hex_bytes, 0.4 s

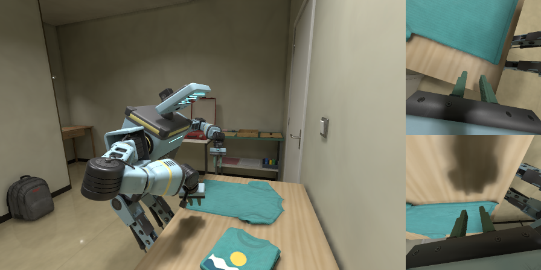R -45 485 798, 11 87 48, -99 5 12, 28. L 91 479 1250, -8 90 -42, -98 0 18, 29. Base. Camera 1346, 0 20 98, 100 2 0

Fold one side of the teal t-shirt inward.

81774B7B582384670E75490E83086F80A7BC6F08A6800800800
